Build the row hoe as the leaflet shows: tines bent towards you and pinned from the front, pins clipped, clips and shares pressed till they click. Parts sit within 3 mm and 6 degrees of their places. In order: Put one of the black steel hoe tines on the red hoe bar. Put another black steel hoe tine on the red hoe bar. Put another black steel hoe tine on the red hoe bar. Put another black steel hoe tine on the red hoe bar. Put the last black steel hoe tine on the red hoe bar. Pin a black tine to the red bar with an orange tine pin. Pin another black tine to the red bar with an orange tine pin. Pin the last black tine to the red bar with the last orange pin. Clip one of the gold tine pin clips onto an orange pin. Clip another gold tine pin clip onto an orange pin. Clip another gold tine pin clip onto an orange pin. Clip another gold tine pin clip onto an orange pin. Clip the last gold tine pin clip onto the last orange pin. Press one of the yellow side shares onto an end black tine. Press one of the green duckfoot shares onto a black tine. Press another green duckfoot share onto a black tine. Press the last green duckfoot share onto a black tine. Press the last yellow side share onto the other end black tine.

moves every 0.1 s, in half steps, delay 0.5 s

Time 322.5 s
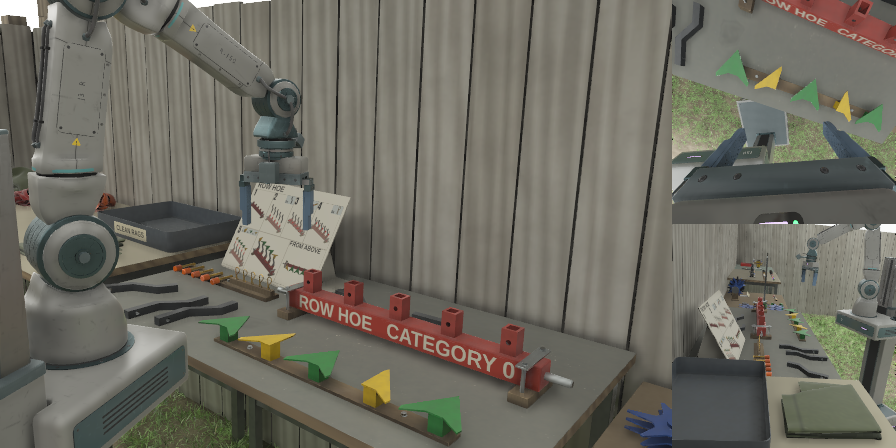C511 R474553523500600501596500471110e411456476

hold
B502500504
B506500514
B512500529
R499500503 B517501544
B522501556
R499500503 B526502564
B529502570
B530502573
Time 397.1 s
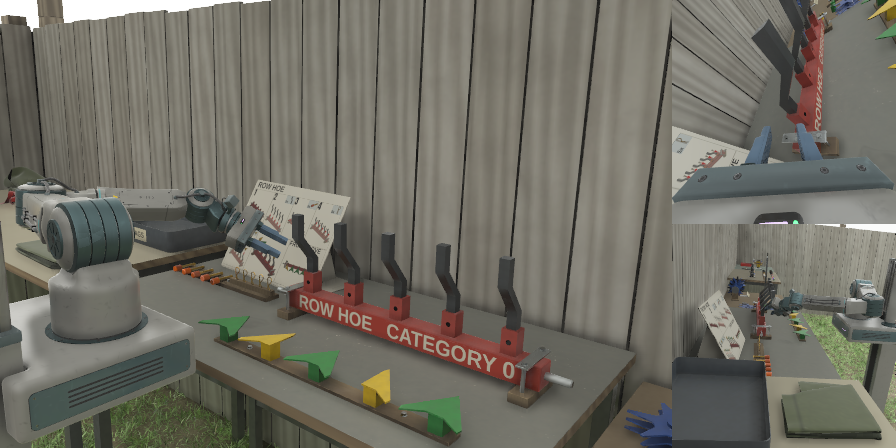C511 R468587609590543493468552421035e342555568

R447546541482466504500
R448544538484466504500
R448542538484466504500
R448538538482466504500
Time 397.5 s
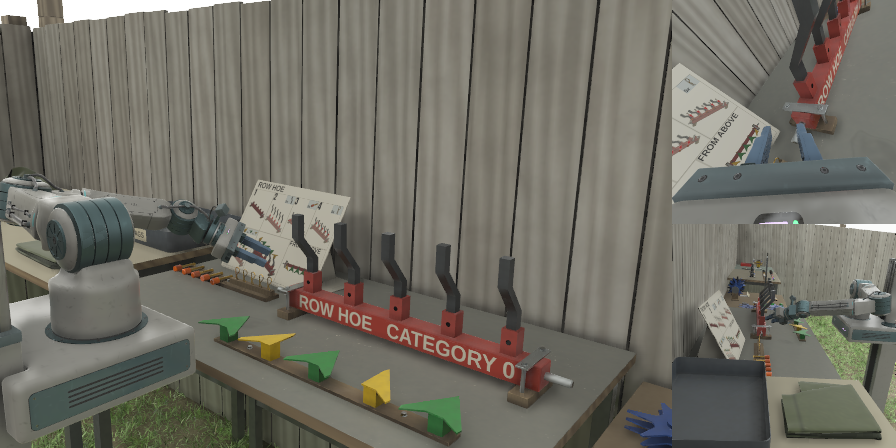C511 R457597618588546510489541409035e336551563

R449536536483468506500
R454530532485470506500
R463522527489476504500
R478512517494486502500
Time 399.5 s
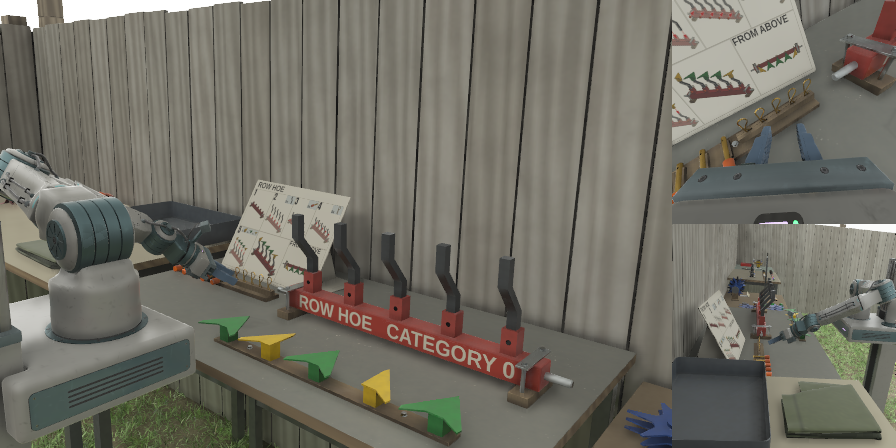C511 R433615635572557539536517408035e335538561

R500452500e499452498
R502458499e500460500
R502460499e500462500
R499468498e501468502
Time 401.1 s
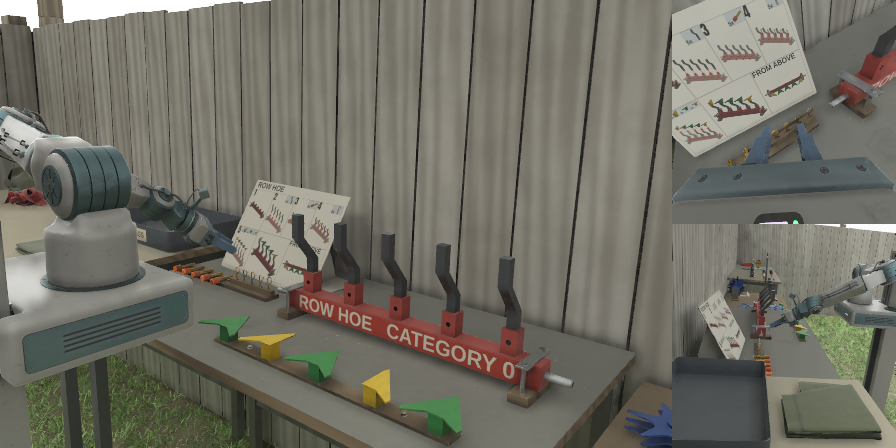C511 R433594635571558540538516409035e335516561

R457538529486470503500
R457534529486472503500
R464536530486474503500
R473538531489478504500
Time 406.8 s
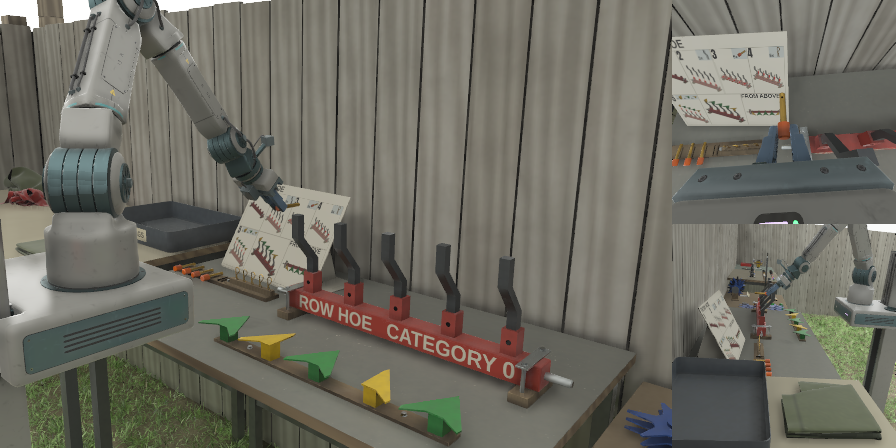C511 R468562615546570554576500435016e399452548

R552482410499500503500e534482436
R551486407
R548494404
R546500404
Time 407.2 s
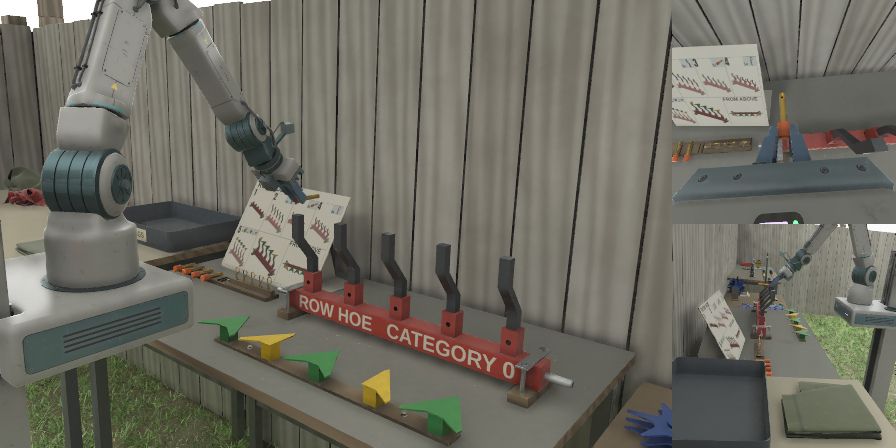C511 R483552595547570554576500434016e410444532

R543504403
R545508402
R545514402
R546518406
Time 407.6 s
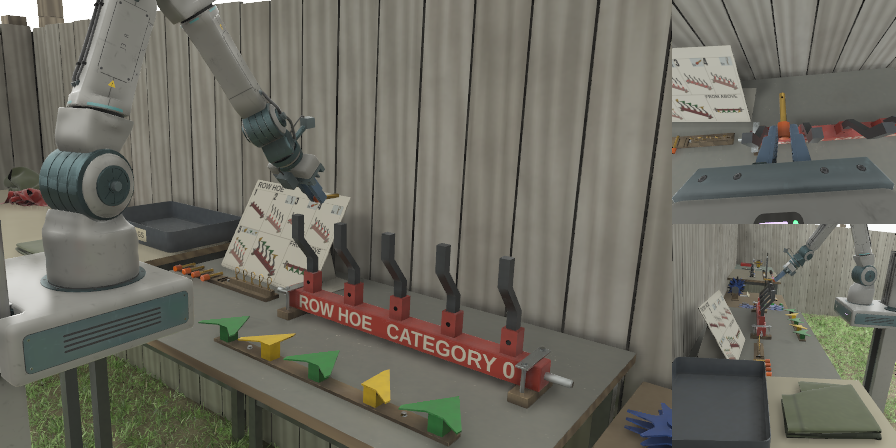C511 R494549575546571554575500434016e418439518

R550522409e550518507
R554526410
R555532413
R559536416
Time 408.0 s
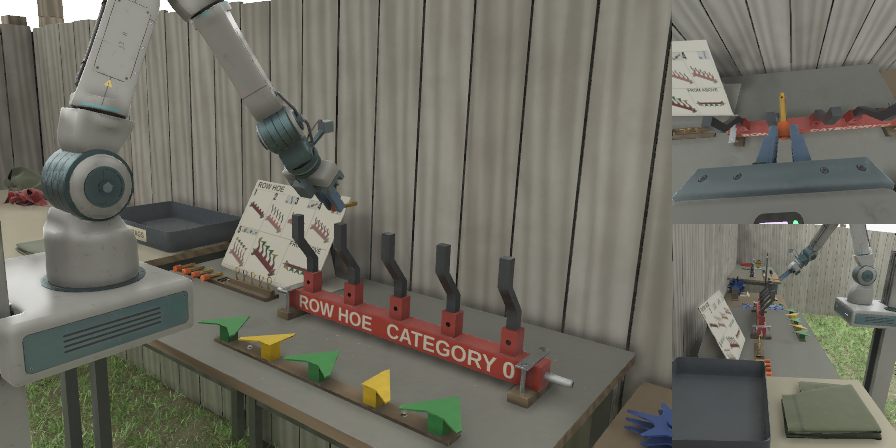C511 R504550554546571554576500435016e423439511

R563540421
R565544427
R565550433
R566554437
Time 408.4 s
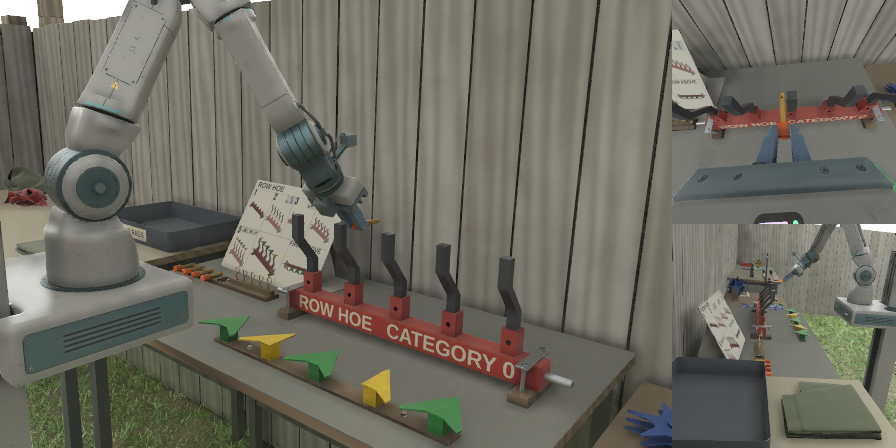C511 R515555534546571553576500435016e434443512

R568560443
R570564448e578576486
R571566455e574580486
R571568461e566582482
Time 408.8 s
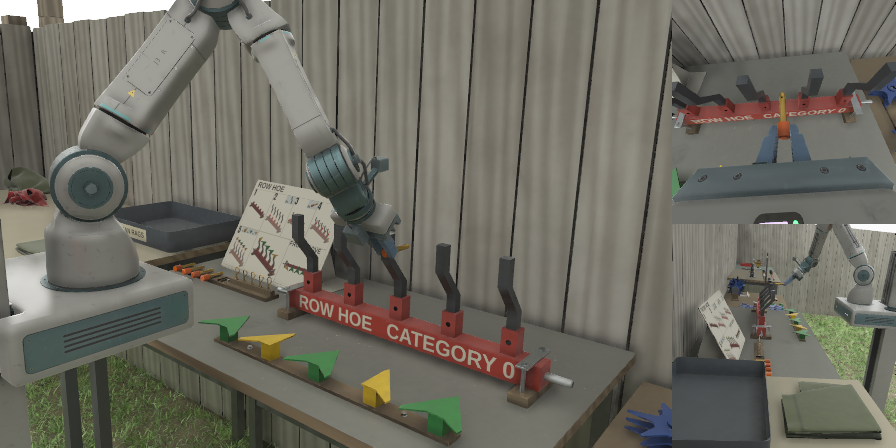C511 R529564517546571553576500435016e452452511

R571572467
R571574474
R569572479
R565568485
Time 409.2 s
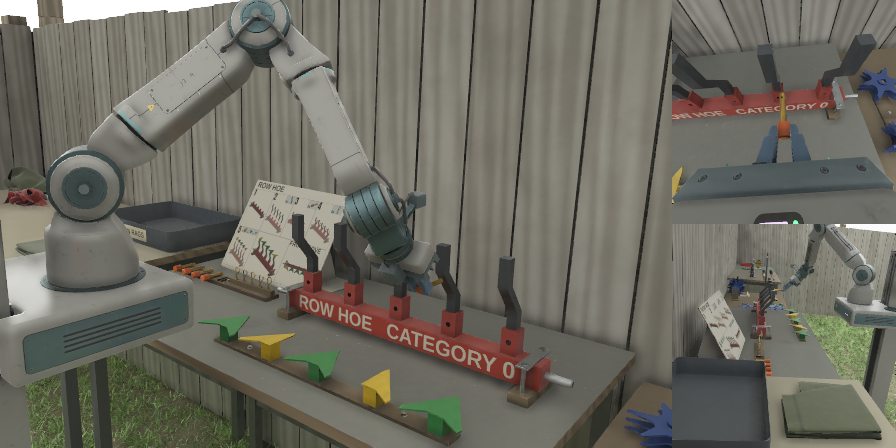C511 R544578505546571553576500435016e470467508

R553554493
R541534506
R527516509
R514506510
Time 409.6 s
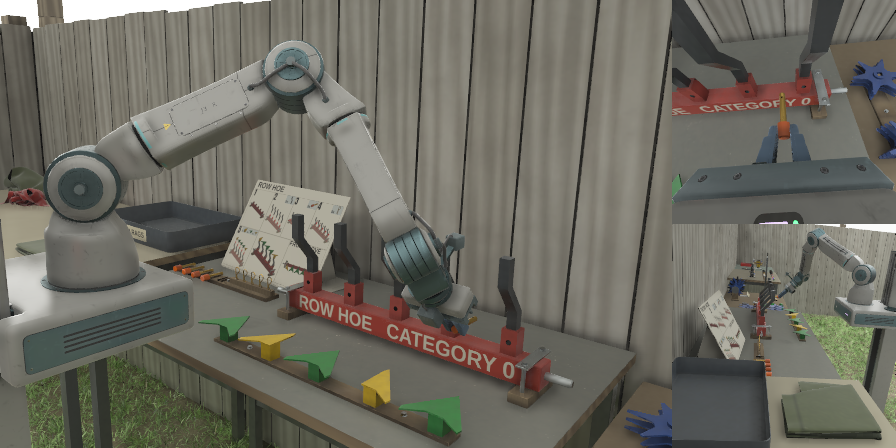C511 R560594498546571553576500435016e484486504

R505502507502502499500
hold
R500498500
hold
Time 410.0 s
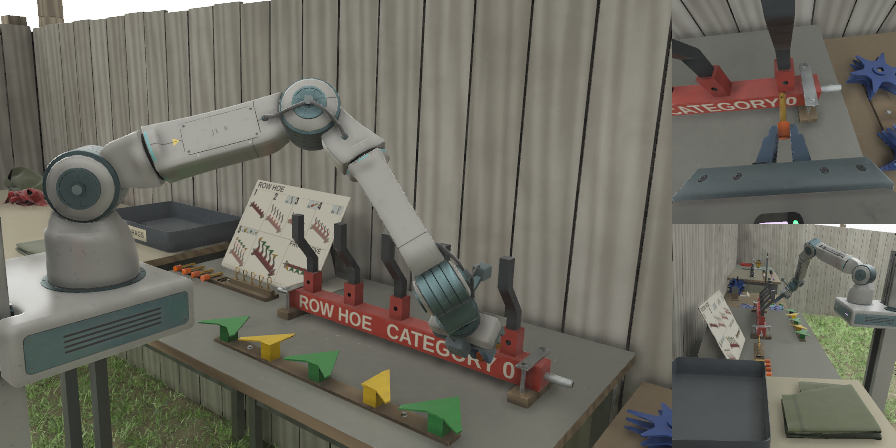C511 R570604497546571553576500435016e490501500

hold
hold
R503498503
R508498504
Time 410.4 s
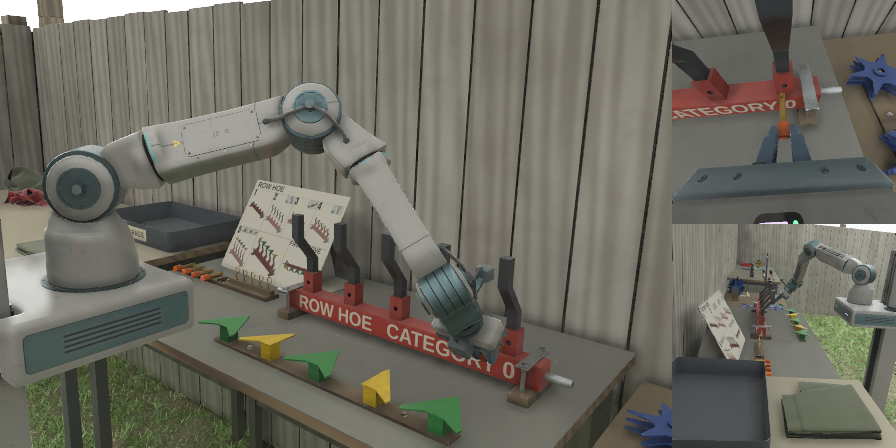C511 R571605498547571553575500434016e491502501

R510498503499498498500
R510496503
R508496504
R507498506
R507500508
R507500508
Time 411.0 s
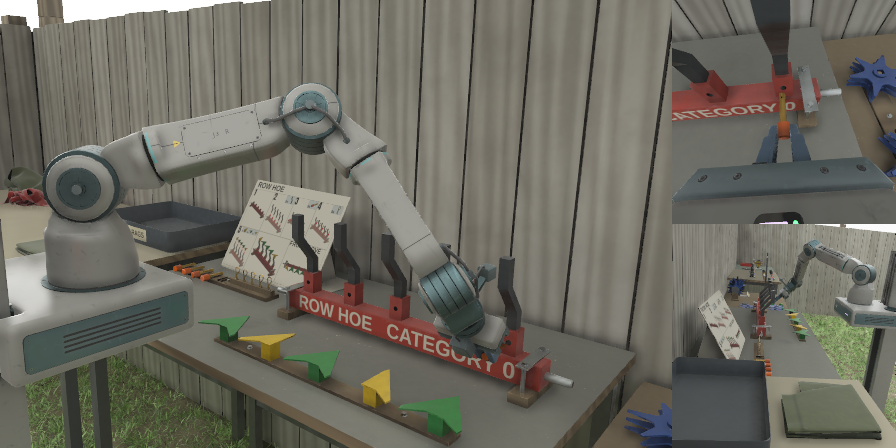C511 R572604499547570553575500434016e491502501

R507500508
R508498510
R508498510
R507498508
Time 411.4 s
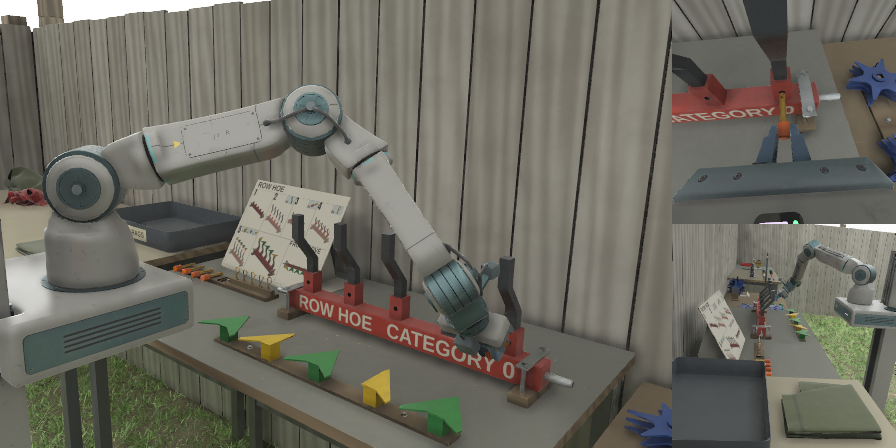C511 R574604500547570553576499435016e491503501

R507500508
R507500508
R508498510
R511498513
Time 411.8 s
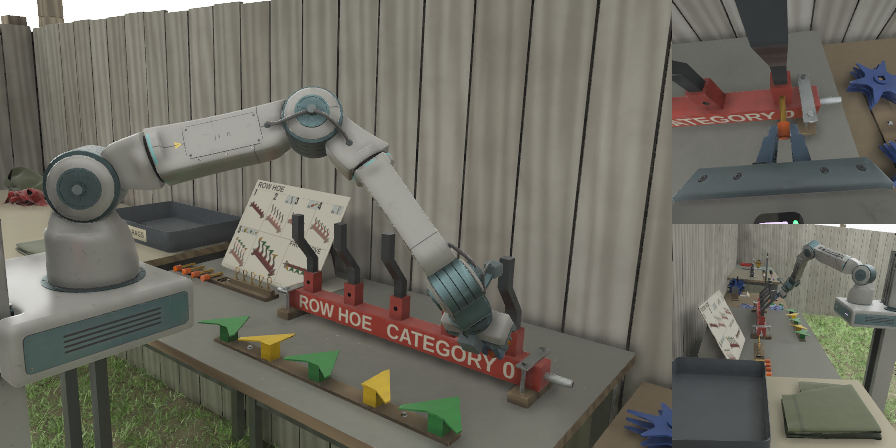C511 R576604502547571553576499435016e491504502

R500500500
hold
R500500500
hold
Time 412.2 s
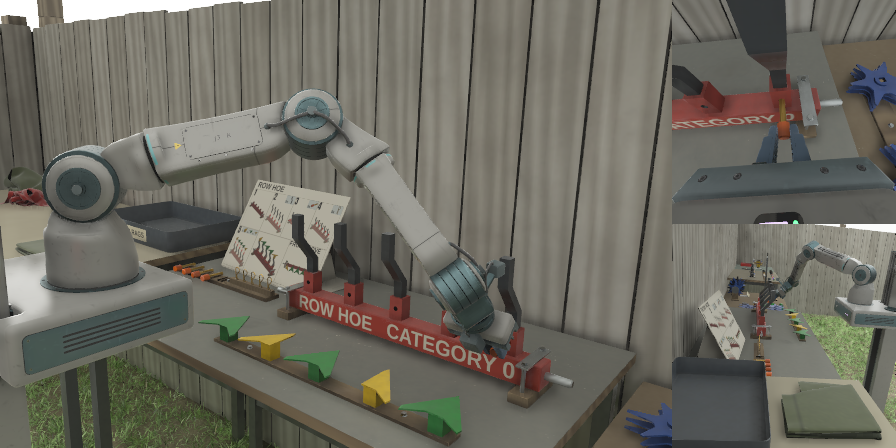C511 R577604503547571553576499435016e491505502

hold
hold
hold
R501498502
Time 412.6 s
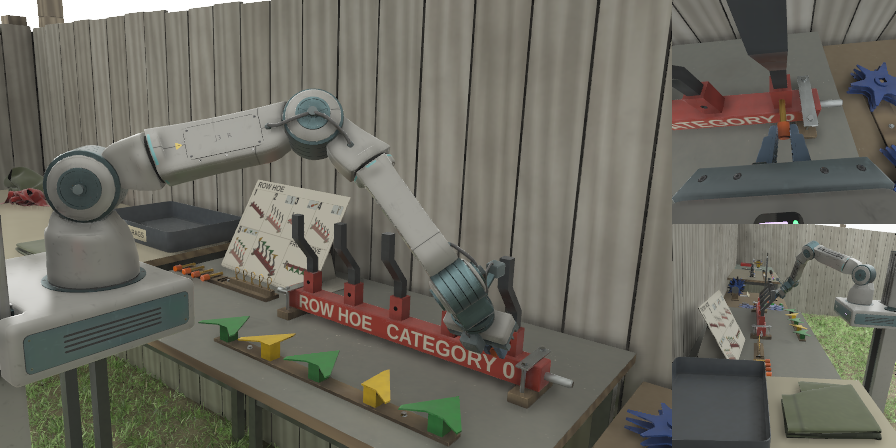C511 R577604503547570554576499435016e491505502

R505498507
R507498508
R507500508
R507500508
R505500509
R505500509
R507500508
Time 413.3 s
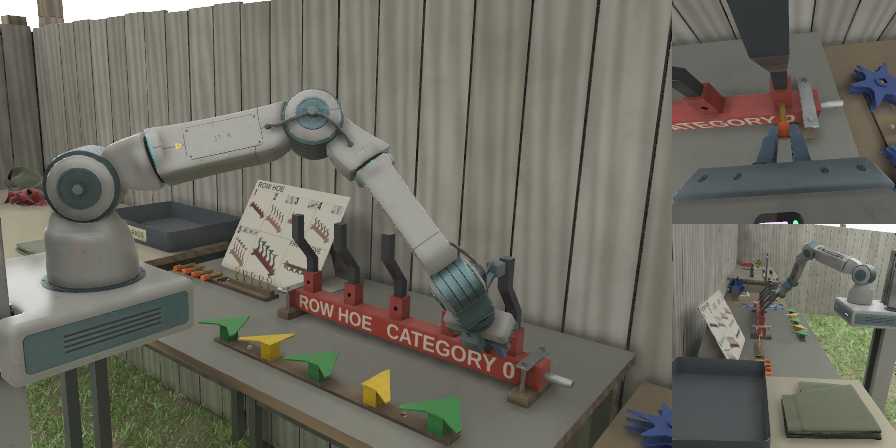C511 R577604504547570553576499435016e491505502

R506500511
R506500511
R505500509
R505500509
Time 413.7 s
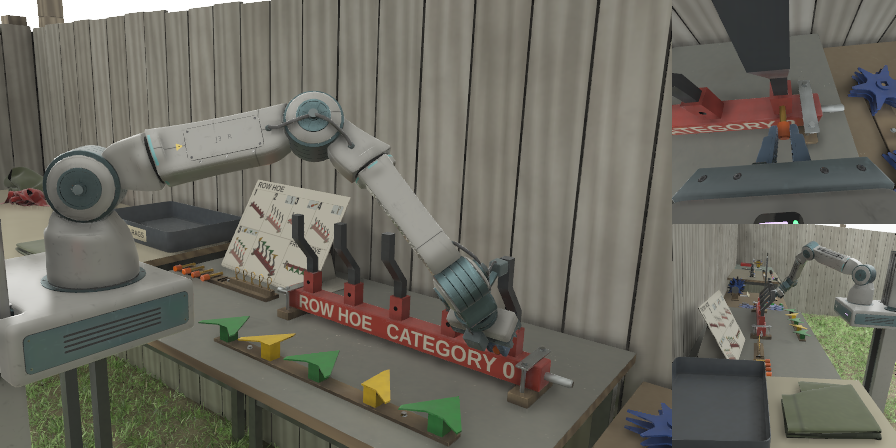C511 R579604505547570554576499435016e491506503

R507500508
R507500508
R507498508
R505498509
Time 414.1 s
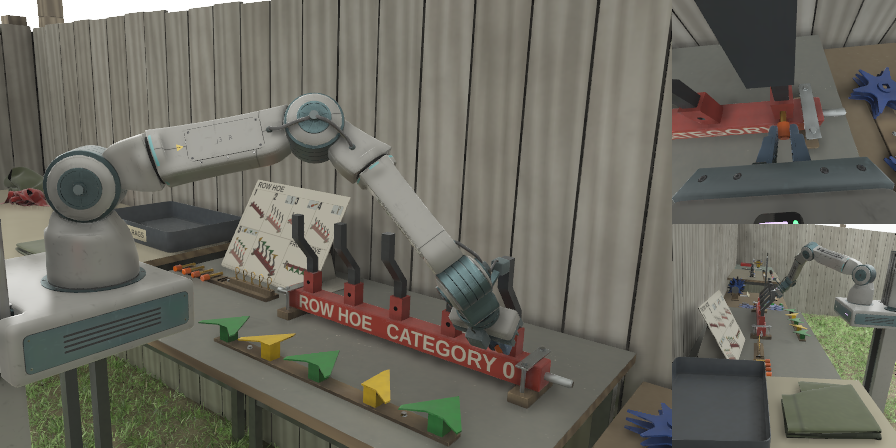C511 R580604507547570553576499435016e492506504

R505500509
R507500508
R507500508
R507498508
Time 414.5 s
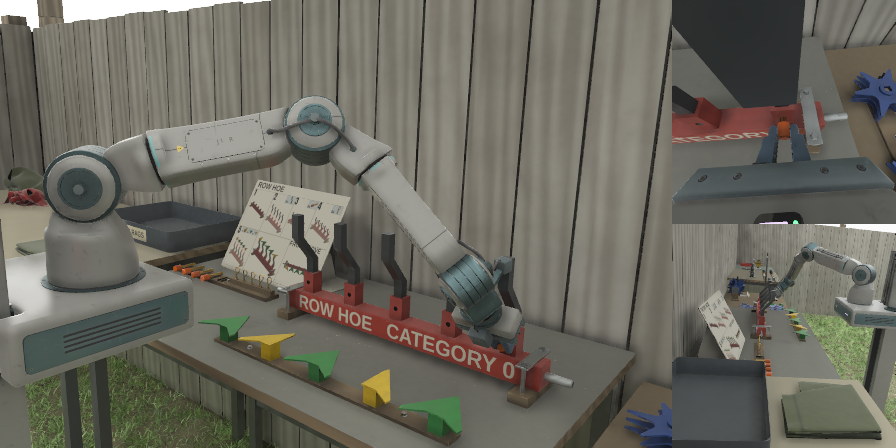C511 R582604509547570553576499435016e492508504

hold
hold
R500500500500500500500
hold
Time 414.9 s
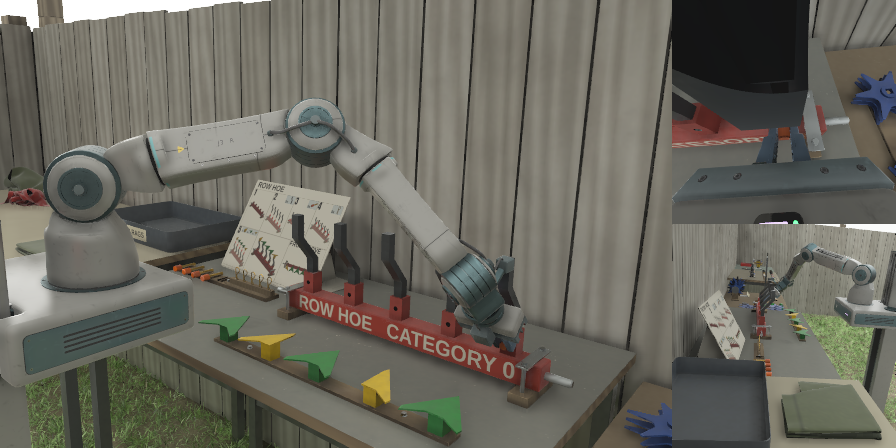C511 R583604511547570553576499435016e492509505

hold
hold
R500500500
hold
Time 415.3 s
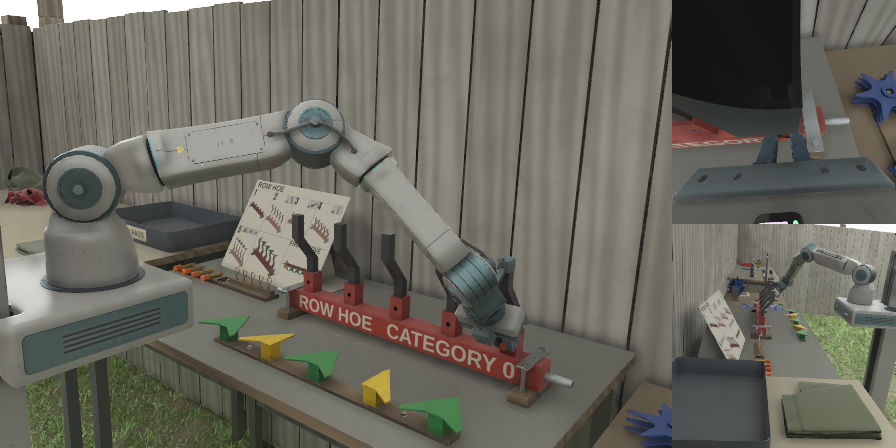C511 R584604511547571553576499435016e492509505

hold
hold
R500500500500500500516
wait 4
R493494492
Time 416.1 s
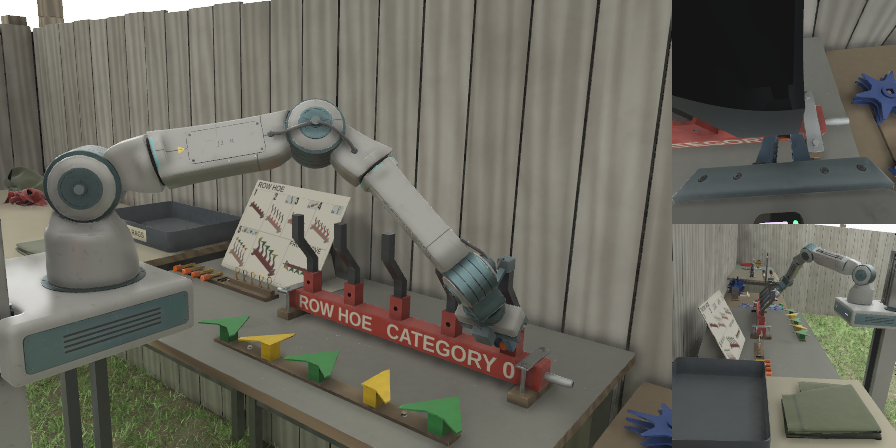C511 R583604511546571553576499435016e492509505

R480486482
R461472482501500497500
R440460494
R425450515500500500500
R417444535
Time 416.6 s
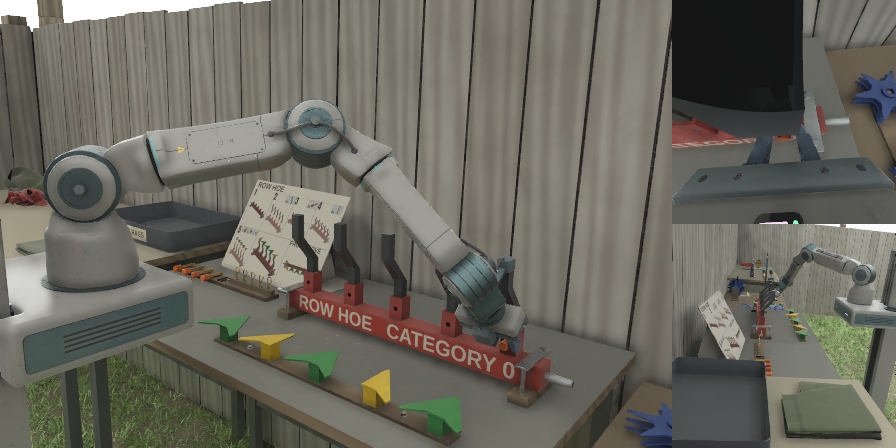C511 R584604511546571553576499435032e492509505

R417440546
R418440549
R419440553
R420440555
